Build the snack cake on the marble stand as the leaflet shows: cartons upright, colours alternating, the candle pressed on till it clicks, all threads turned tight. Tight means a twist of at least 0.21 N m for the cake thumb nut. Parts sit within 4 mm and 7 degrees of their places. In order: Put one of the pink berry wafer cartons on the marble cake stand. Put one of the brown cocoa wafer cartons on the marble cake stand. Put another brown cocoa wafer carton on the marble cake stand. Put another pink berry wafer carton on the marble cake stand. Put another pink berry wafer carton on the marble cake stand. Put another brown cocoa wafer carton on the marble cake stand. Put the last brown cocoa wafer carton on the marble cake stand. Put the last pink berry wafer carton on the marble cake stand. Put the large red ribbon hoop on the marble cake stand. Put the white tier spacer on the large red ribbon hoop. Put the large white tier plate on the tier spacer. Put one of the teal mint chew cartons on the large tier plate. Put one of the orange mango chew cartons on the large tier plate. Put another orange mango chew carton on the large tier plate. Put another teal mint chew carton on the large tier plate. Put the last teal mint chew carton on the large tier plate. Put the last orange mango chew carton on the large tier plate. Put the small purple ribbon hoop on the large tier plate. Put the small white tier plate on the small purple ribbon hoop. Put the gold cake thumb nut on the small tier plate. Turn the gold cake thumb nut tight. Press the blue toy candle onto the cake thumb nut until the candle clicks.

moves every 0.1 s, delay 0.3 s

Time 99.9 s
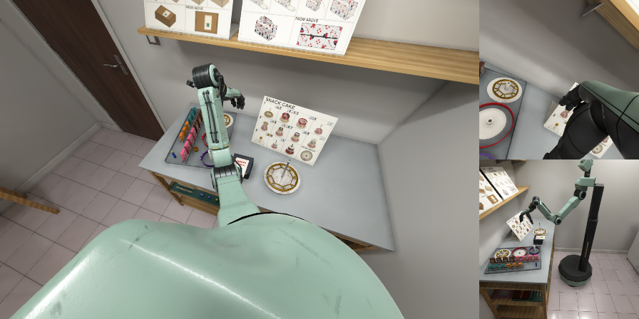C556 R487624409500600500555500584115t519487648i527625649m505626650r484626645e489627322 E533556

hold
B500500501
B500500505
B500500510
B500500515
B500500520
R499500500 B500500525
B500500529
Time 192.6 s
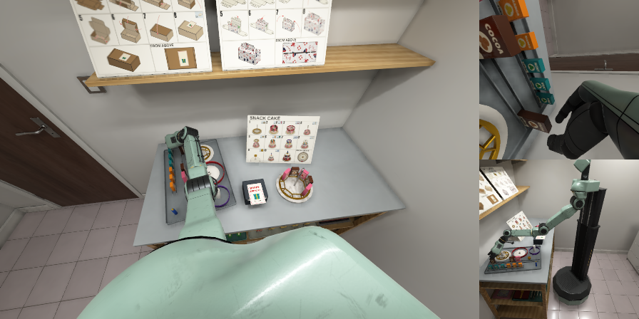C552 R404680432490569572403509477013t520533649i521579650m508552589r486548580e467626320 E457552

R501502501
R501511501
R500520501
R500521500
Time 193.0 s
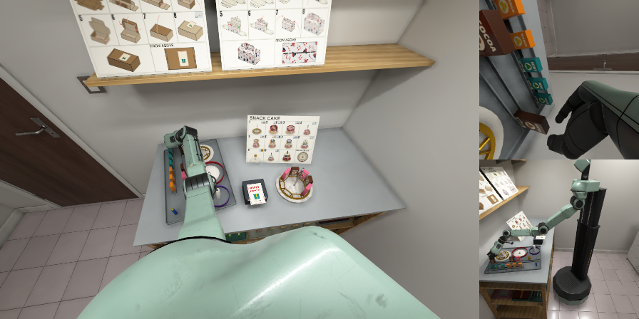C552 R403680432489569572403508477013t520533649i521579650m508552589r486548580e466625321 E457552

R500515500
R500508499
hold
R500500500
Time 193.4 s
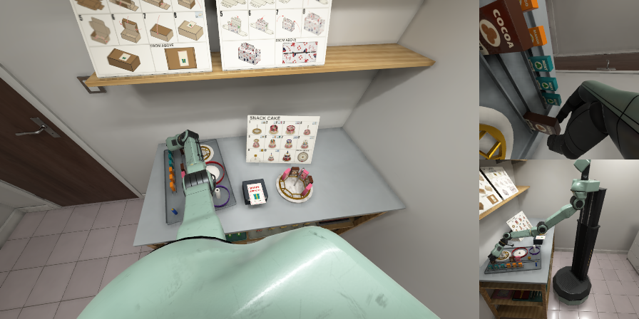C552 R403687432489569572403508478013t520533649i521579650m508552589r486548580e465622323 E457552

hold
hold
hold
hold
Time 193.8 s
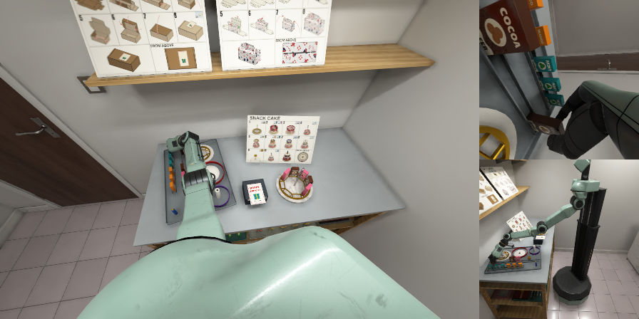C552 R403689432489569572403508478013t520533649i521579650m508552589r486548580e465621323 E457552

hold
R500499500
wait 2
Rt500501500i500498500
Rt500505500i500495500
Ri500495500
Rt500504500i501494500
Rt500504500i501494500
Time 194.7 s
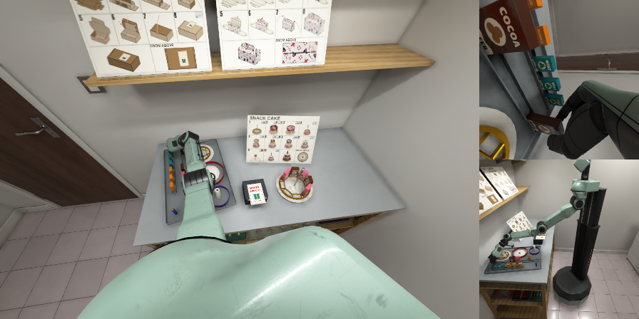C552 R403689432489569572403508477013t520533649i521578650m508552589r486548580e465621323 E457552

Rt499500500i500499500
Rt500504499i500496499r500500499
Rt501508498i501492497m500500497r500500497
R500499500t501510497i502490496m500500496r500500496
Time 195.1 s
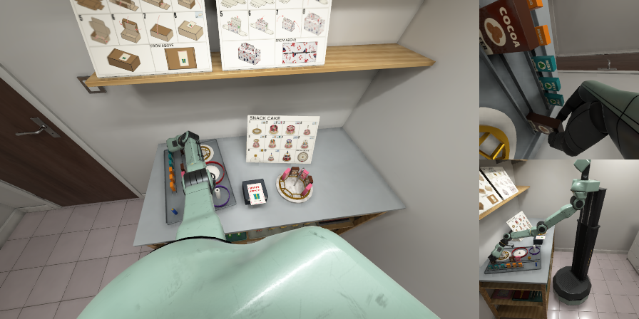C552 R403689432489569572403508477006t520537649i521572651m508552589r486548580e465621323 E457552

R504493498500500501500m500500496r500500496
R510485496t501511497i502490497m500500496r500500497
R517484493500502500500m500500496r500500497
R526487490500503500500i501489497m500500496r500501497
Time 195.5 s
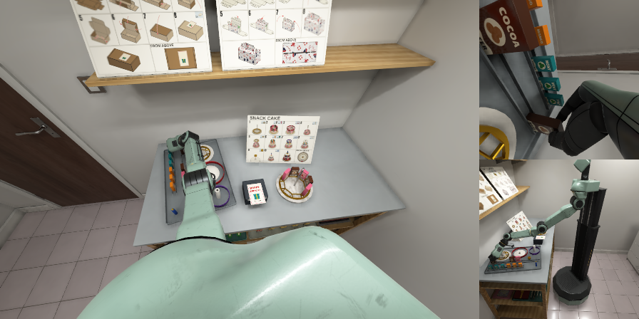C552 R403688432489569572403508477004t520539648i521571650m508552586r486548576e465621323 E457552

R533492487500503500500
R539493485500503500500m500500496r500501497
R544494483500504500500
R547494481500505500500m500500497r500501497
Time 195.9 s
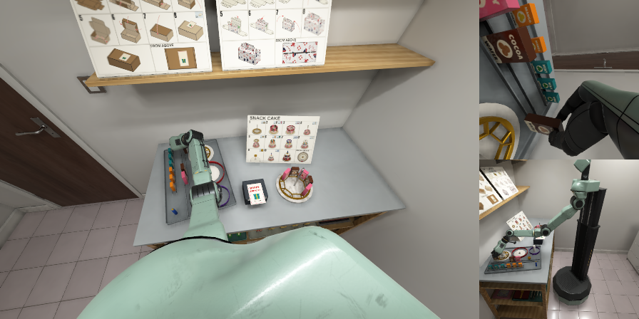C552 R412682429491569572402508480004t520539648i521572650m508553581r486549572e470632316 E457552

R548494480500505500500m500501498
R548494481500504500500
R548495481499504500500m500501499r500501499
R548495481499504500500
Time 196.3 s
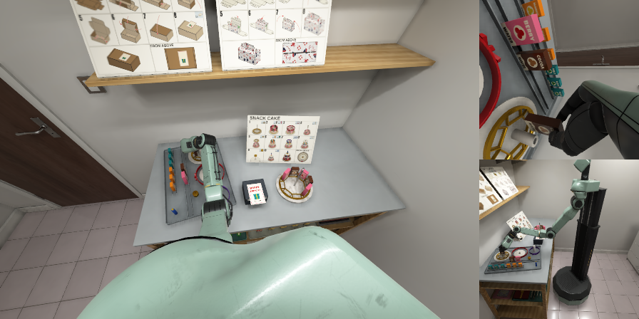C552 R432679420495569572401507486004t520539648i521572650m508553577r486550569e480644305 E457552

R548495481500504500500
R549494481500504500500
R548495481499504500500
R548495481499504500500
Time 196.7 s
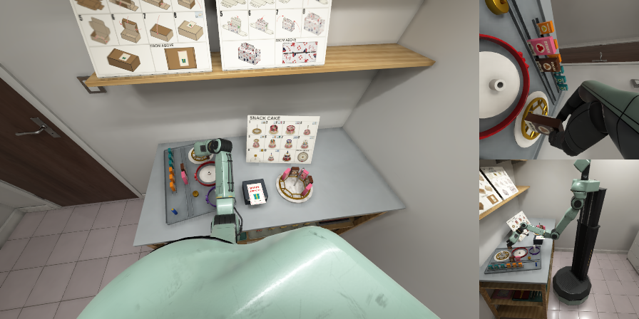C552 R453676412499569572401507492005t520539648i521571650m508554576r486551568e489651294 E457552

R549495481500504500500
R549495481500504500500
R548496481499504500500
R548495482499504500500
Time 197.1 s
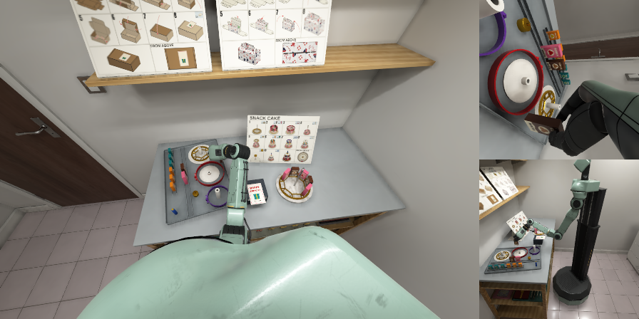C552 R475673403502569572400506497005t520539648i521571650m508554576r486551568e496655286 E457552

R549495482500503500500
R549495481500503500500
R549495481499503500500
R548495481499503500500
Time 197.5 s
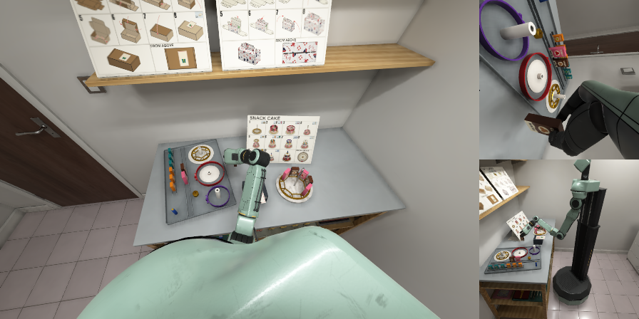C552 R496671395506569572400506503005t520539648i521571650m508554576r486551568e502658280 E457552

R548494481500503500500
R549495481500503500500
R549495481499503500500
R549495481499503500500
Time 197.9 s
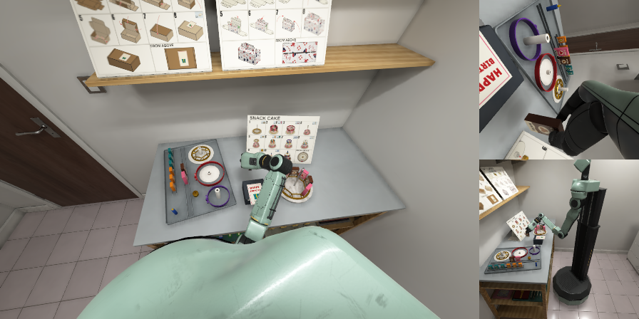C552 R518669386508569572400505507005t520539648i521571650m508554576r486551568e508658276 E457552

R550494481
R548494482500502499500
R546495482
R542495484
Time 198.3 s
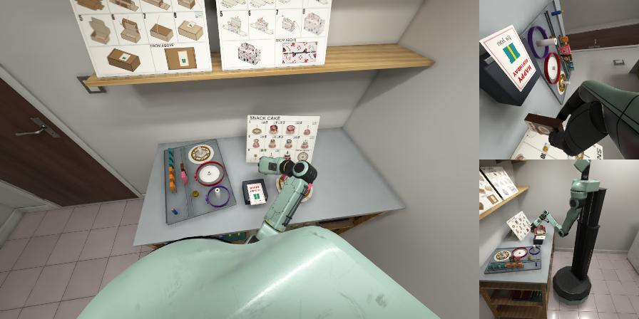C552 R539666377510569571401504510005t520539648i521571650m508554576r486551568e515657275 E457552

R536495486499501500500
R523497491
R509499497
hold
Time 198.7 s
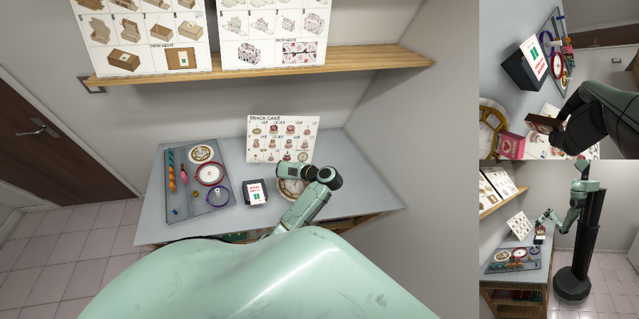C552 R559664370512569572401505511005t520539648i521571650m508554576r486551568e524654275 E457552

hold
R499517500500499500500
R499534499500498500500
R499538499t503510498
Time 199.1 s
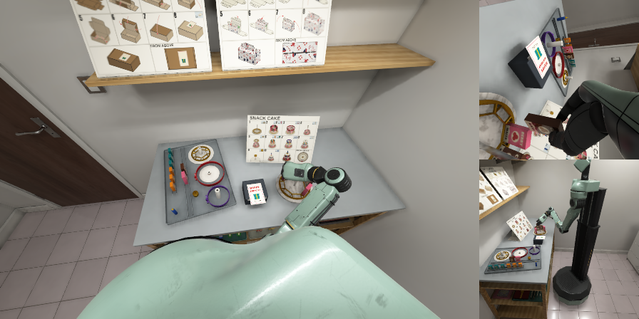C552 R563664368512569571401505512005t520539648i521571650m508554576r486551568e528653275 E457552

R499532500
R499526499
R500520499
R500514499
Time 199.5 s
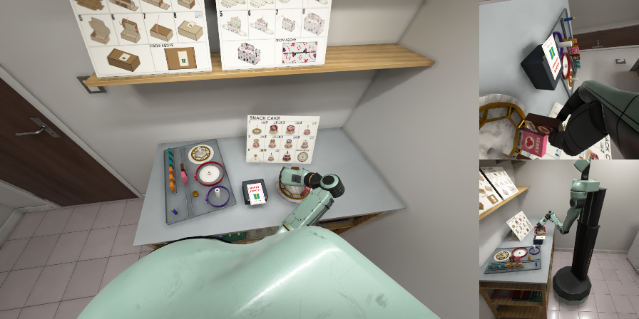C552 R562677368511569571401505510005t520539649i521571650m508554576r486551568e525655273 E457552

R500510500
R499508499
R499505500
hold
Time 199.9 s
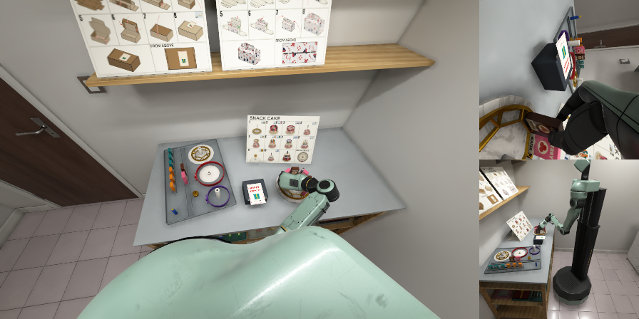C552 R563684368511569572401505510005t520539649i521571650m508554576r486551568e524656272 E457552

Rt500511497
R500500500
R500495500
R500489500
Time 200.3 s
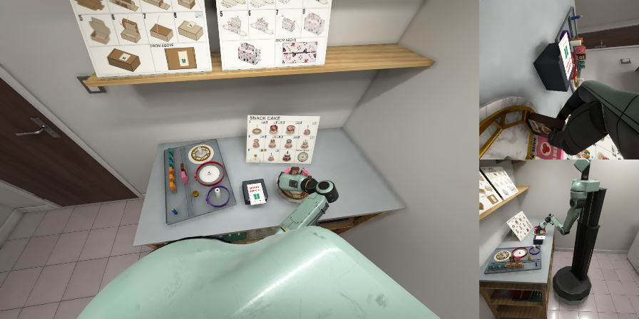C552 R562686368511569571401505510005t521539649i521571650m508554576r486551568e523656272 E457552

R500491500
hold
hold
R500506500502497501500
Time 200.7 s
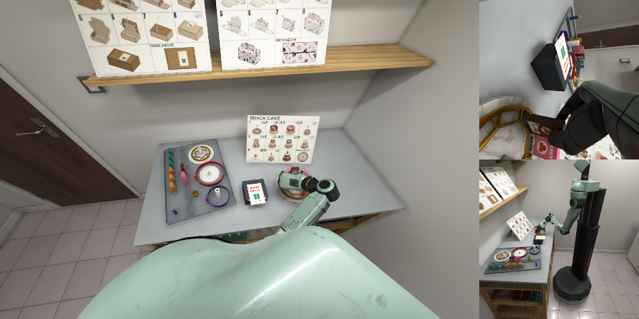C552 R562683368511569571401505510005t520539649i521571650m508554576r486551568e524656272 E457552

R501512500502495502500
R501511500
R501508500
hold
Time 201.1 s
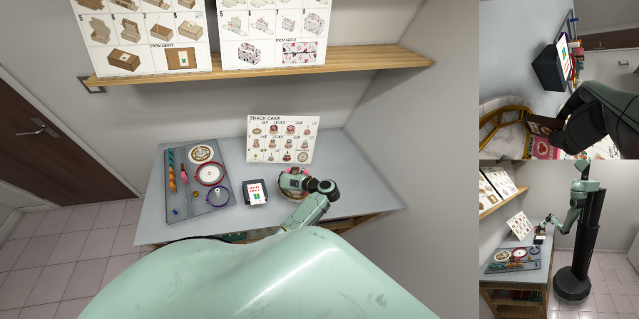C552 R562685368508568572400504507005t520539649i521571650m508554576r486551568e524655272 E457552

hold
hold
R500500500
Rt501508498i501493498
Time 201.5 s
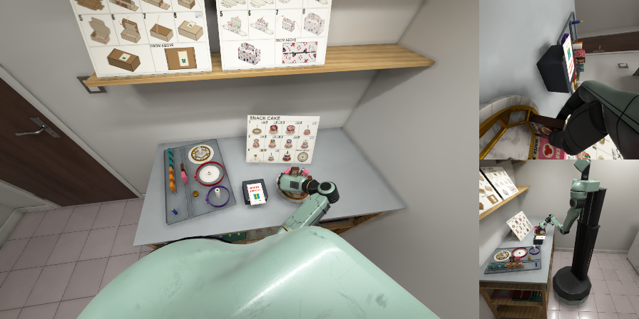C552 R563688368507568573400503506005t520539649i521571650m508554576r486551568e525655272 E457552

Rt500503499i500498499
Rt500499500i500501500
hold
Rt500499500
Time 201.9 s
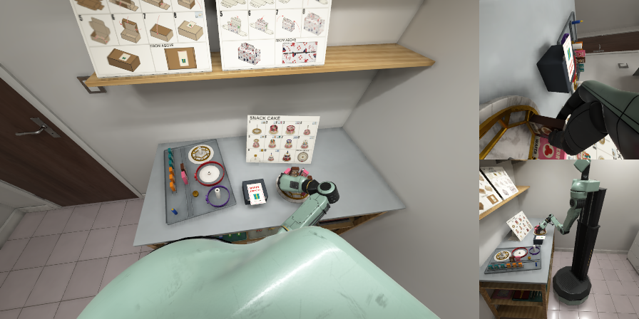C552 R562688368507568573400503506005t520539649i521571650m508554576r486551568e525655272 E457552

Rt500499500i500501500
Rt500497500i499503500
Rt500495500i499506500m500499503r500499503
Rt500497500m500497505r500498507
Rm500499509r500497508
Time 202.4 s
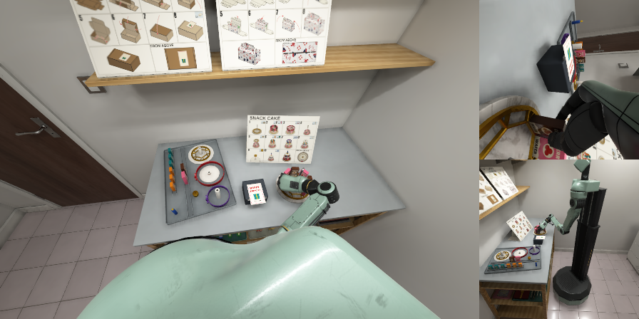C552 R562688368507568573400503506008t520537649i521573650m508554576r486551568e525655272 E457552

Rm499501506r500499507
Rt500501500m500500504r500499505
Rm500500503r500500503
hold
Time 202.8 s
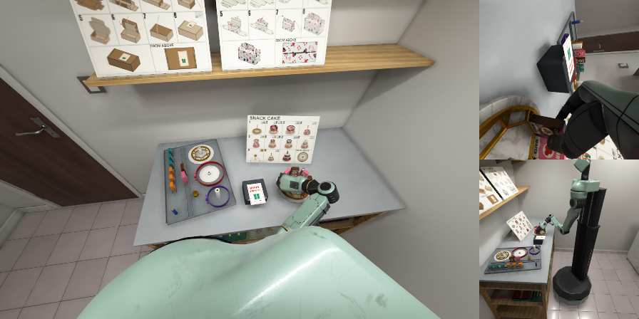C552 R562688368507568573400503506013t520533649i520579650m509551582r486549574e525655272 E457552

Rm500500503
R500498500
R500485500m499501502
R496471501
R481470503498498500500
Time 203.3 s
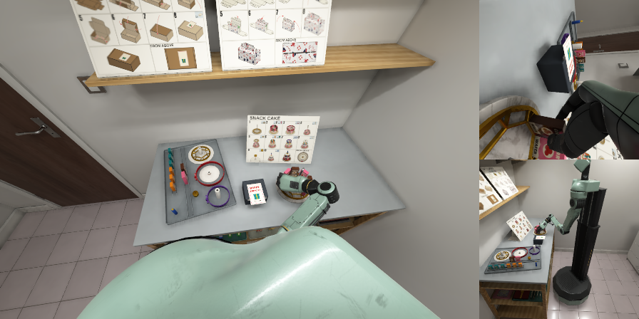C552 R562688368507568573400503506013t520534649i520579650m508552588r486548579e525655272 E457552

R463477506496496501500
R453486508496495501500
R449492509495494501500
R448496509495494501500
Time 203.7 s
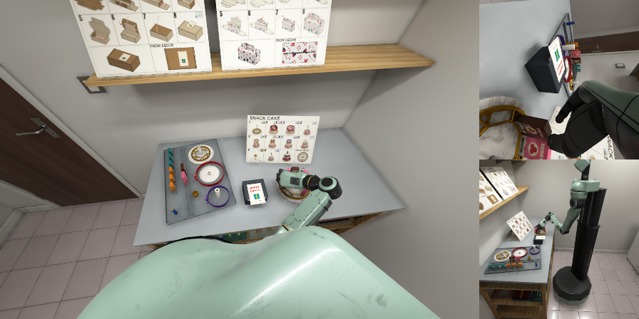C552 R559678368506569572400503505013t520534649i520579650m508553589r486548579e524655273 E457552

R448498509495494501500
R448500509495495501500
R448501509496495501500
R448501509496495500500
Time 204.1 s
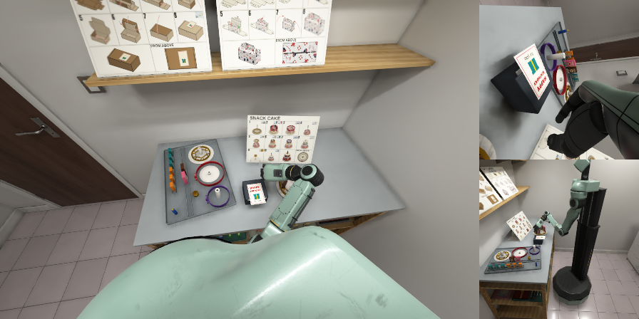C552 R537674372500575567400503497013t520534649i520579650m508553589r486548579e517656275 E457552

R448502508495495500500
R448502508496495501500
R448502509496495501500
R448503509496495500500
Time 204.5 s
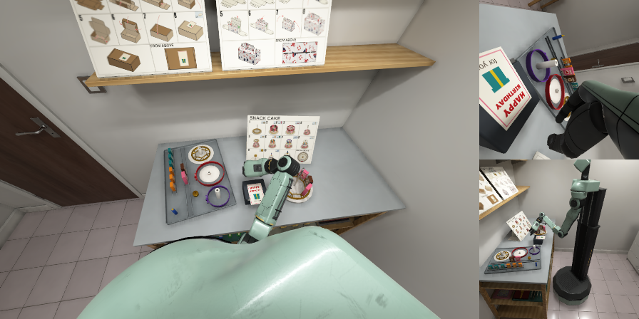C552 R513674375496579561401503490013t520534649i520579650m508553589r486548579e510657277 E457552

R448503509496496500500
R449503508496496501500
R448502508497496501500
R448503509497496500500
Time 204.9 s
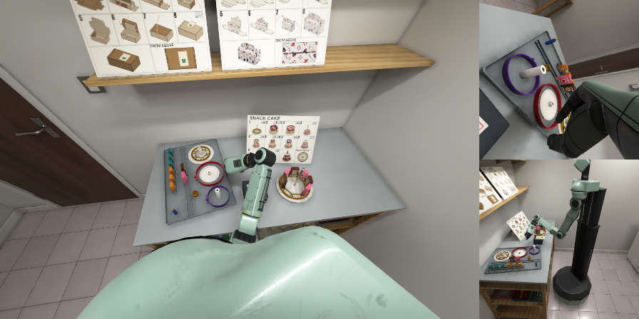C552 R490676379492584554402502482013t520534649i520579650m508553589r486548579e503657281 E457552

R448503509497496500500
R448503509497497500500
R448502509498497500500
R448502508498497501500
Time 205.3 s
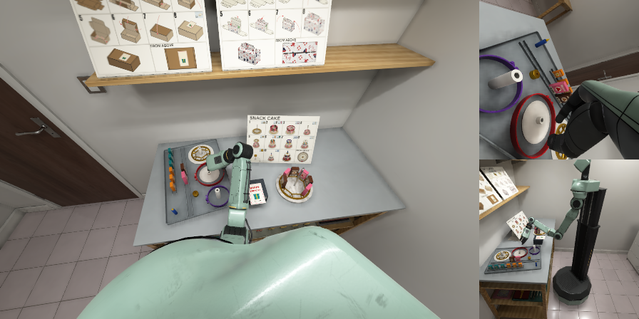C552 R466677382490587549403501477013t520534649i520579650m508553589r486548579e495655286 E457552

R448502508498498501500
R450502509499498500500
R452501508499498500500
R457500507
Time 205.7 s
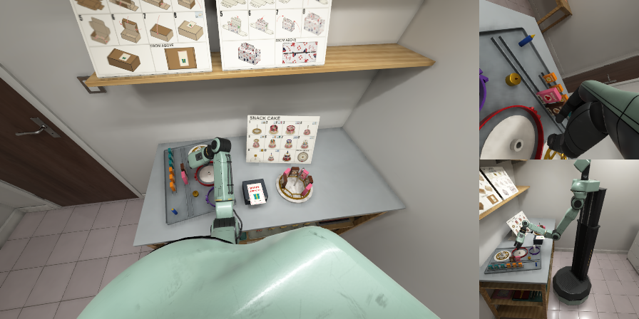C552 R443679386488589544404501472013t520534649i520579650m508553589r486548579e487652293 E457552

R465499506
R481499504
hold
R501500500500500501500
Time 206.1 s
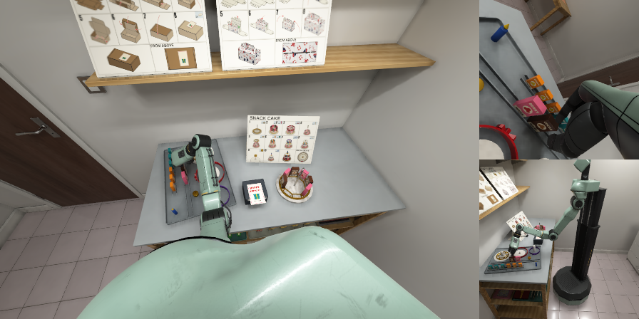C552 R422679389488590542405501470013t520534649i520579650m508553589r486548579e478648299 E457552

R501500500
R501502500
R501512500
R501522500500500501500
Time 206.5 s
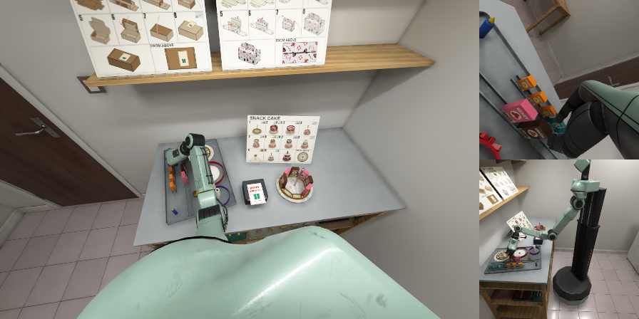C552 R416679390487590542405500470013t520534649i520579650m508553589r486548579e476646300 E457552

R501522500
R500516500
R500508500
hold
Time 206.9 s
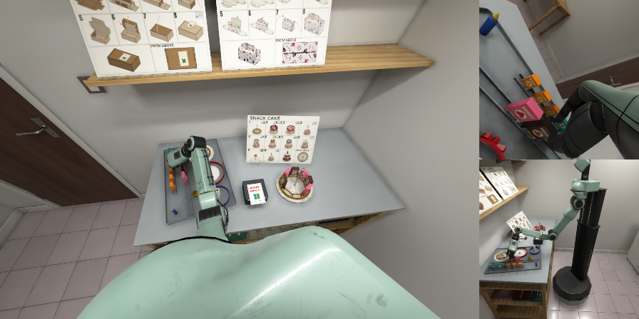C552 R417684390487590541405500470013t520534649i520579650m508553589r486548579e477647299 E457552

hold
Rt500502500i500498500
Rt500506500i501494500
hold
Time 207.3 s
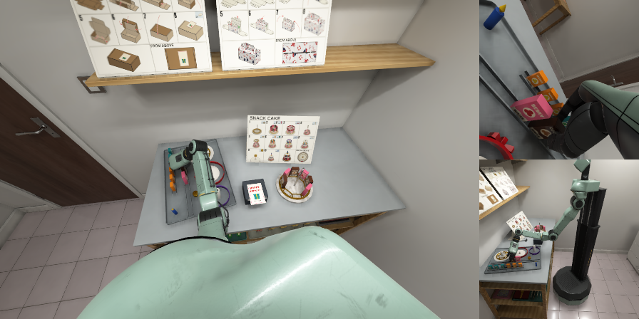C552 R417689390486590542405499470013t520534649i520579650m508553589r486548579e477648298 E457552

Rt500505500i501494500
Rt500505500i500494500
Rt500503499i500497499
Rt501507497i501493497m501500497r500500498
Rt501511496i502490496m501500496r500500496
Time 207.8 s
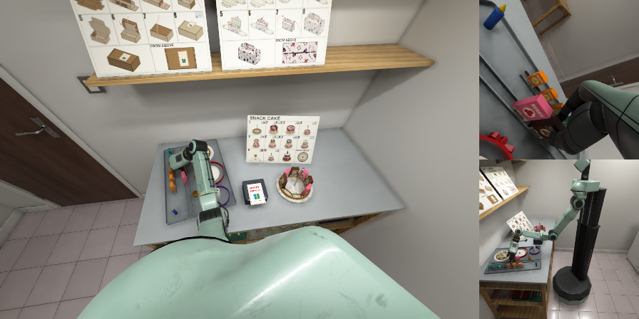C552 R417689390486590542405499470005t520539649i521574651m507553590r486548579e477648298 E457552

R500498500
R505487500500501500500m500500496r500500497
R512476501500503500500m500500496r500500497
R526475501500508500500m500500496r500500497
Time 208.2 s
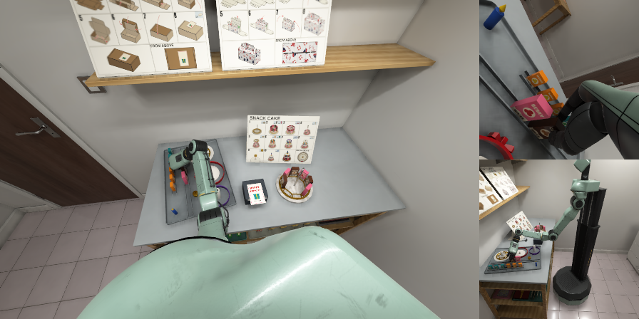C552 R417689390486590542405499470004t520540648i521572650m508553587r486548577e477648298 E457552

R540479500500513500500m500500496r500501497
R547484499500516500500m500500496r500501497
R549487499500517500500
R550489498500517500500m500500497r500501497
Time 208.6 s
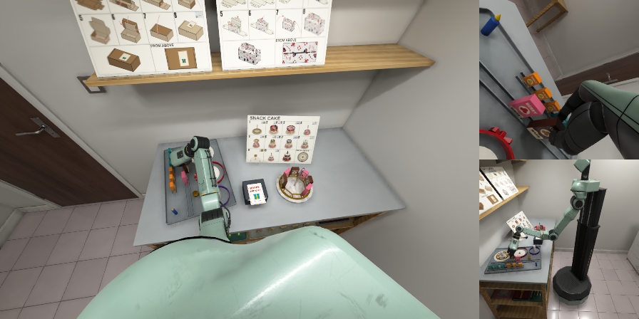C552 R423680390489590543403499476004t520540648i522572650m508553582r486549573e479649297 E457552

R550490497499517500500
R550491496499517500500
R550492495500517499500m500501499r500502499
R550493494500517499500
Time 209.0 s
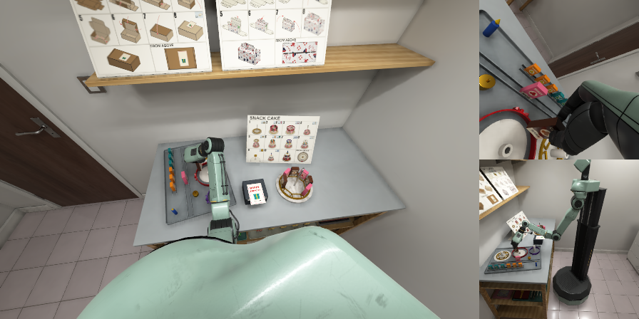C552 R445674390499590544400498501004t520540648i522572650m508553578r486550570e487653290 E457552

R551493493500517499500
R550493492500517500500
R550494491500518500500
R550494491500518499500
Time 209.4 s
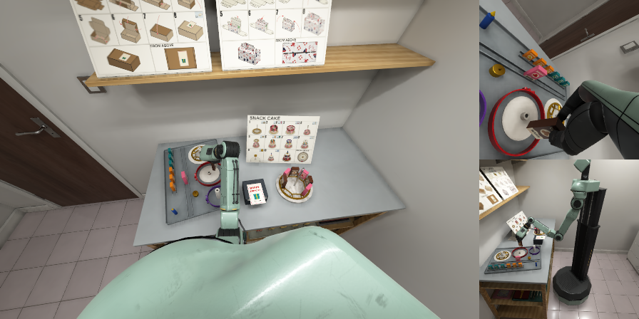C552 R468670388510590543404498526004t520540648i522572650m508554576r486552568e493657283 E457552

R550494490499517499500
R550494489499517499500
R550495489500518499500
R549496488500518499500
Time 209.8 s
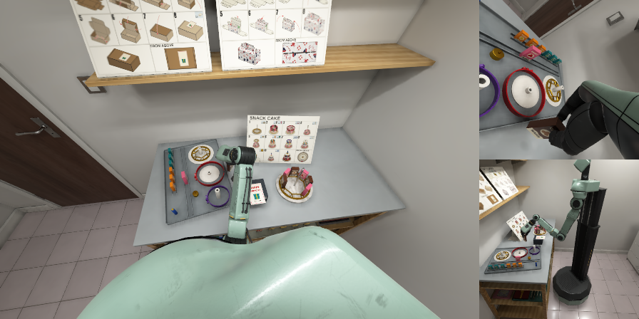C552 R490667384520590539414497551004t520540648i522572650m509554576r486552567e497659277 E457552

R549496487500517500500
R549496486500517500500
R550496485500518499500
R549496484500518499500
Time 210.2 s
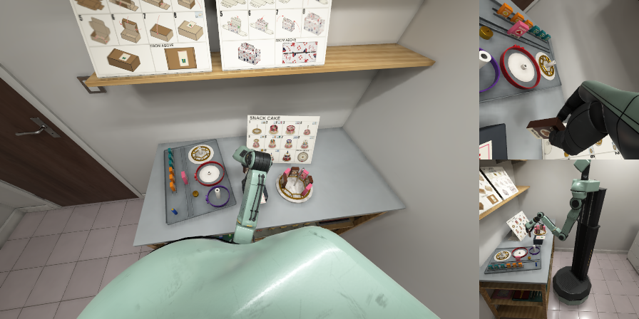C552 R513665378529590532430497572004t519540648i522572650m509554576r486552567e501660273 E457552

R548497484499518499500
R548498483499517499500
R548498482500517499500
R548498481500518499500
